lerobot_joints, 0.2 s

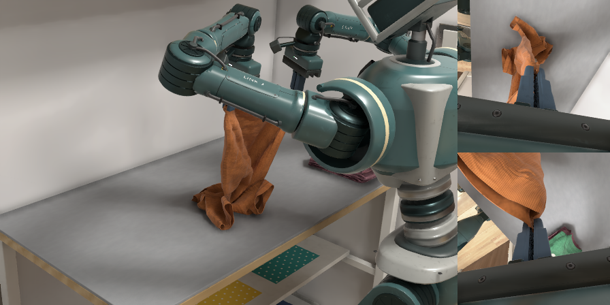R joints 102 38 -80 115 -84 100 5, 410 -122 1071, 16 0 -99, 94 -31 16, 3. L joints 113 40 -90 112 103 -94 -15, 417 132 1095, 17 0 -99, 99 4 17, 3. Torso joints 382. Base. Camera -539 1206 1545, 62 -70 -37, -74 -67 4
{"right_j1.pos": 101.7, "right_j2.pos": 38.1, "right_j3.pos": -80.2, "right_j4.pos": 114.6, "right_j5.pos": -83.8, "right_j6.pos": 99.6, "right_j7.pos": 5.2, "right_grip.pos": 3, "left_j1.pos": 113.3, "left_j2.pos": 39.6, "left_j3.pos": -89.9, "left_j4.pos": 111.8, "left_j5.pos": 103.1, "left_j6.pos": -94.4, "left_j7.pos": -14.8, "left_grip.pos": 3, "t1.pos": 381.9, "forward.pos": 0.0, "left.pos": 0.0, "turn_left.pos": 0.0}

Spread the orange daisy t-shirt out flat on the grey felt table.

{"right_j1.pos": 105.1, "right_j2.pos": 39.5, "right_j3.pos": -77.9, "right_j4.pos": 116.3, "right_j5.pos": -79.8, "right_j6.pos": 102.0, "right_j7.pos": -1.1, "right_grip.pos": 0, "left_j1.pos": 116.5, "left_j2.pos": 40.9, "left_j3.pos": -89.0, "left_j4.pos": 114.4, "left_j5.pos": 106.1, "left_j6.pos": -95.8, "left_j7.pos": -14.1, "left_grip.pos": 2, "t1.pos": 381.7, "forward.pos": 0.0, "left.pos": 0.2, "turn_left.pos": 0.0}
